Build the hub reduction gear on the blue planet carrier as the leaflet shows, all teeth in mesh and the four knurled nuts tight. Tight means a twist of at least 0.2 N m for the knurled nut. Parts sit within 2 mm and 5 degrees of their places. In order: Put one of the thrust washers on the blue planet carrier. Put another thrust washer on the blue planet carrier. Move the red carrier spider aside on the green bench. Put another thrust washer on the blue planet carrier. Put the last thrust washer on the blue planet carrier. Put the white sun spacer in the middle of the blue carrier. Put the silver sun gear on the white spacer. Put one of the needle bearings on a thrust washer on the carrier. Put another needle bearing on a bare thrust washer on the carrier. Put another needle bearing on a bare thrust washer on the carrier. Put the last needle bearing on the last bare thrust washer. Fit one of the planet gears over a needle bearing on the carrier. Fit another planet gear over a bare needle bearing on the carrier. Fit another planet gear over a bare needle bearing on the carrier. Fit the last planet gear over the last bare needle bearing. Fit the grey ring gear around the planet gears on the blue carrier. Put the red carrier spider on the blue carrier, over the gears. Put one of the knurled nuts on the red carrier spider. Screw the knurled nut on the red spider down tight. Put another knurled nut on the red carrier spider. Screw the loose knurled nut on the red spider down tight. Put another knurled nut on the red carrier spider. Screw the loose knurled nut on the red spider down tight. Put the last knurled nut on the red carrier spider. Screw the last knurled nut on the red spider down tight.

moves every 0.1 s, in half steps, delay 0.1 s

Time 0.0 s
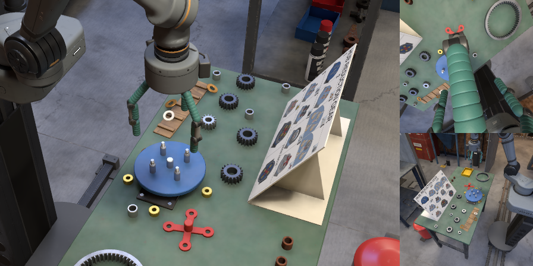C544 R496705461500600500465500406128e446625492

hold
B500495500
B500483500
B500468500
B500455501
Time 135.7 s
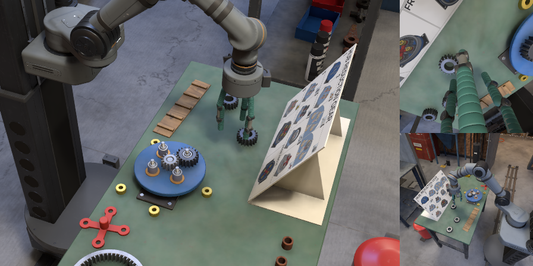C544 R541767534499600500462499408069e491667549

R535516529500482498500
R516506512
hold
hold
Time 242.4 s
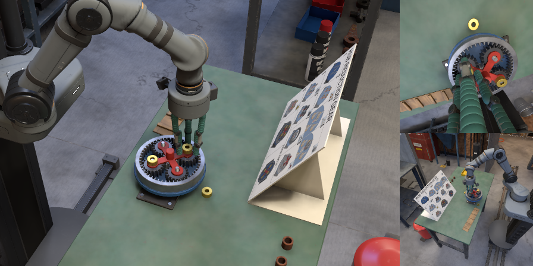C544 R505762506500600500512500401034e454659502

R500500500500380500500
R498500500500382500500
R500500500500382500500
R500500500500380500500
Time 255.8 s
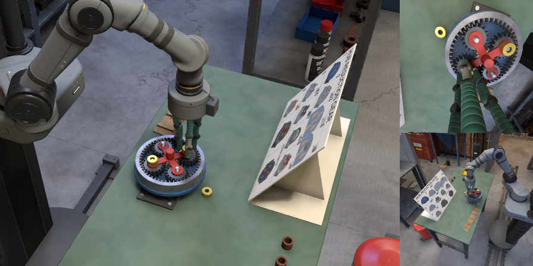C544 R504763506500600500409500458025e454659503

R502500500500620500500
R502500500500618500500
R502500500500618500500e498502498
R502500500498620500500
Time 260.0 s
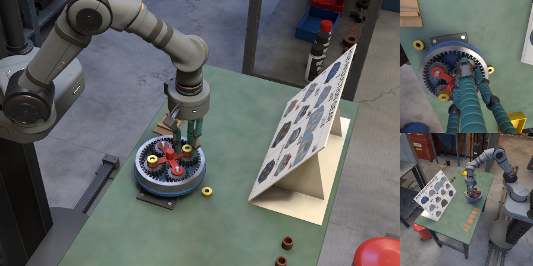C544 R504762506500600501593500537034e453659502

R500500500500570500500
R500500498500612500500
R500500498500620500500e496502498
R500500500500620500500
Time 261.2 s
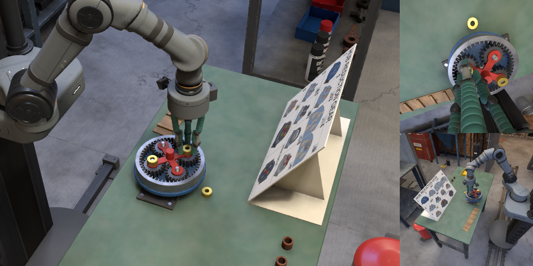C544 R504763506500600500487500401025e454659502

R500500498500620500500
R500500498500620500500
R500500498500620500500
R500498498500620500500e498502498
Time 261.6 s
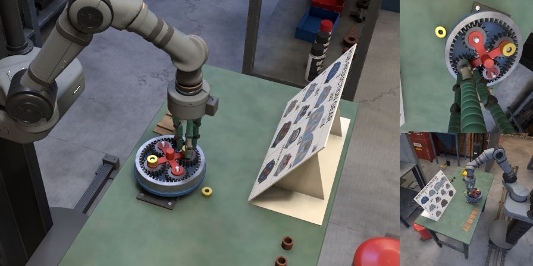C544 R504763506500600500414500448025e454658503

R500498498500620500500
R500498498500620500500
R500500498500620500500
R500500500500620500500
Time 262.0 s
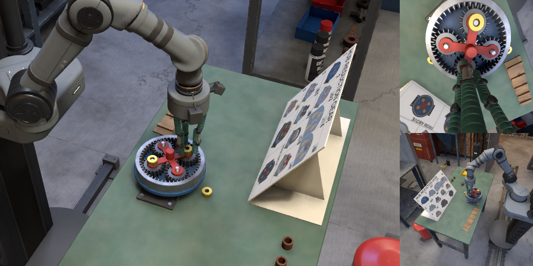C544 R504763506500600500411500545025e454658503

R500500500500620500500
R500500498500618500500
R500500498500612500500e500504498
R500500498500570500500
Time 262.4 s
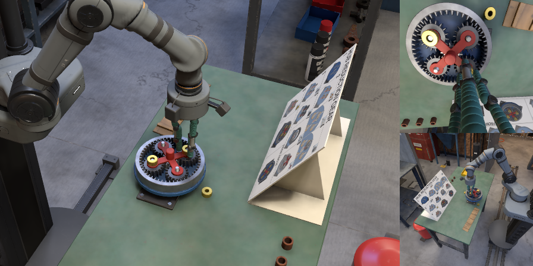C544 R504763506500600500469500595025e454658503

R500500498500526500500
hold
hold
R500500500500500500515
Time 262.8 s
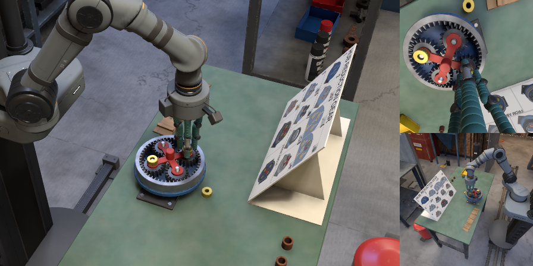C544 R504763506500600500500500600025e454658502

R500500500500500500508
hold
hold
R500500500500492500500
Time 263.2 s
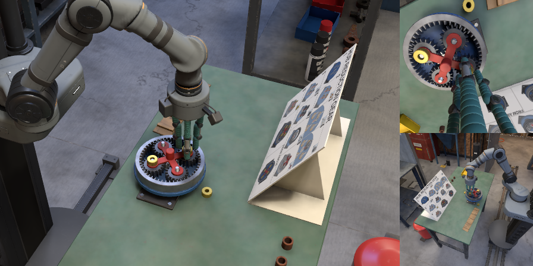C544 R504763506500600500500500600034e454658502

R500500500500456500500
R500500500500416500500
R502500500500396500500
R502500500498392500500
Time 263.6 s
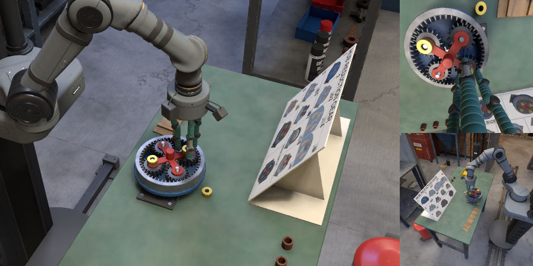C544 R504763506500600501468500595034e454658502

R500500500498394500500
R498500500500400500485
R498500500502438500500
R500500498500478500500
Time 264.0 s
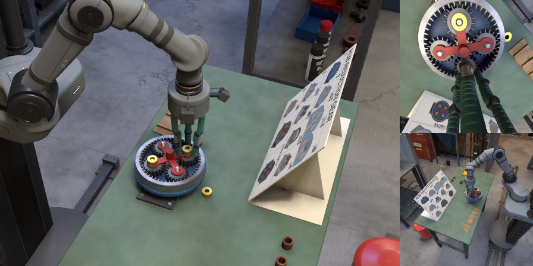C544 R504763506500600500408500539032e454658503

hold
hold
hold
R500500498500506500500
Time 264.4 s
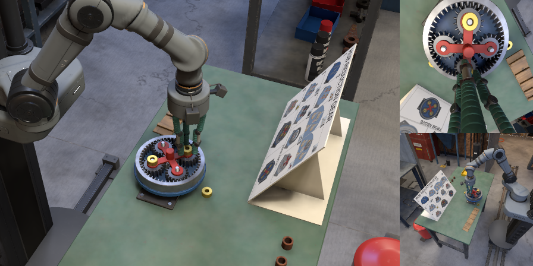C544 R504763506500600500406500535025e454658503

R500500498500532500500
R500500498500560500500
R500500498500574500500
R502500498500576500500
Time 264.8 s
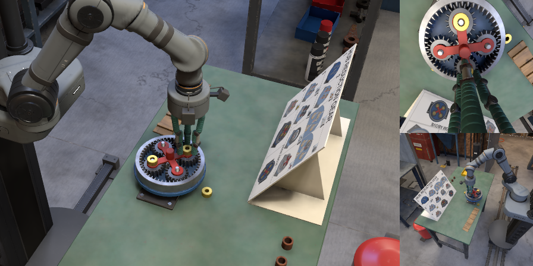C544 R504763506500600500416500555026e454658503

R502500498500578500500e498504498
R500500498500576500500
R500500498500558500500
R500500498500536500500
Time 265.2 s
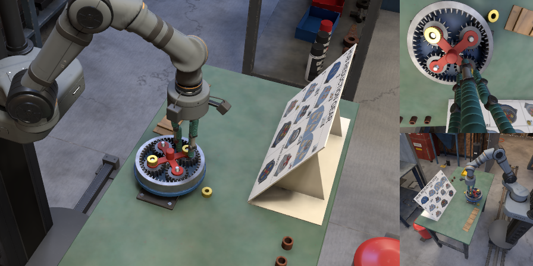C544 R504763506500600501458500591026e454658502

R500500498500518500500
hold
hold
R500500498498502500490
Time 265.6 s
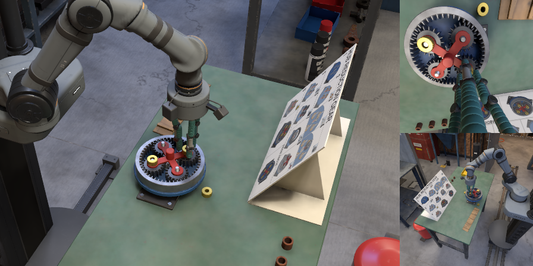C544 R504763506500600501473499596025e454658502

hold
R500500498500504500500
R500500498500516500500
R500500498500528502500
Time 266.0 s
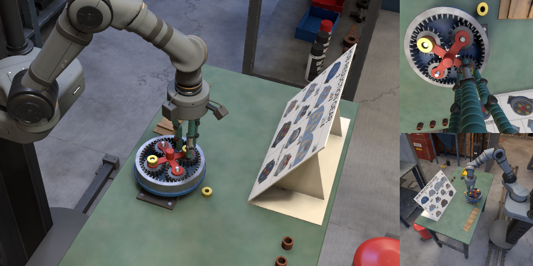C544 R504763506500600501474500597025e454658503

R500500498498522502500
hold
hold
hold
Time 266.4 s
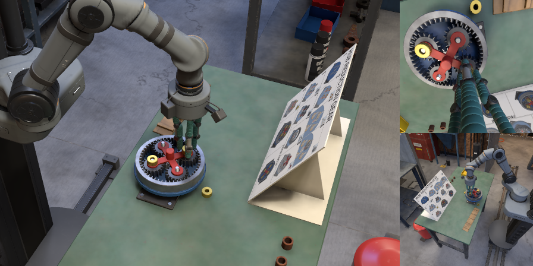C544 R504763506499600500487500599025e454658503

hold
R500500498500516498500
R500500498500530498500
R500500498500522500500
hold
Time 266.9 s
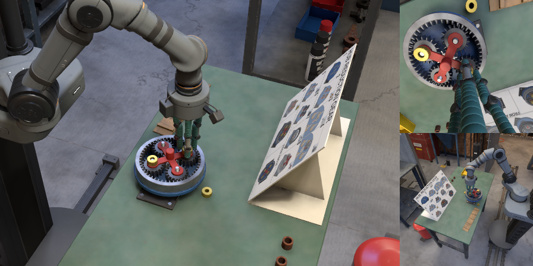C544 R504763506500600500497500600025e454658503

hold
hold
hold
R500498498500502500515
R500498498500502500509
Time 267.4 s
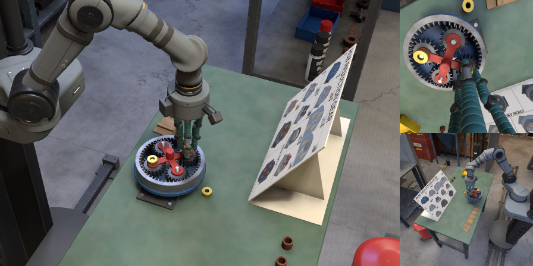C544 R504763506500600500501500600025e454658503

R500500498
hold
R498490504
R496468506
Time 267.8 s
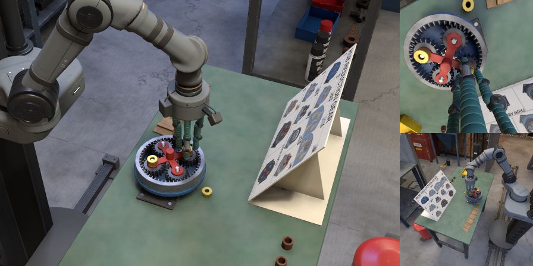C544 R504763506500600500502500600034e454658503

R486466516500480500500
R469486533500444500500
R457502549500420500503
R451506553500412502503
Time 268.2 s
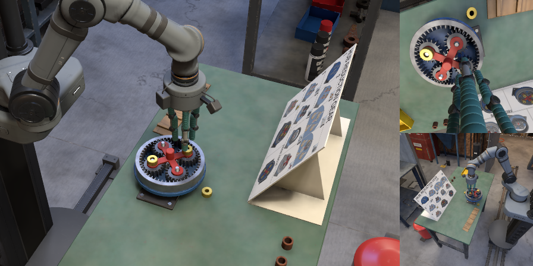C544 R500758511500600500475500597034e447654505

R449508551500410502497
R451512549500410500500
R453518549500412500500
R455526547500412502500
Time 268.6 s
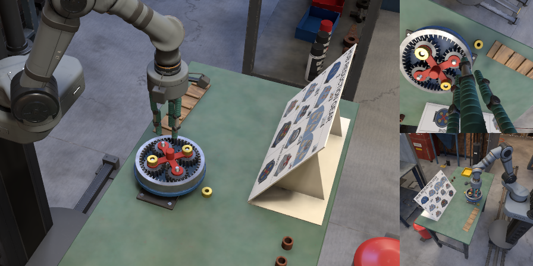C544 R490760521501600500425501566032e443652508

R465536539500416502500
R480546526502424502500
R490540514502446502500
R496520504502474500500
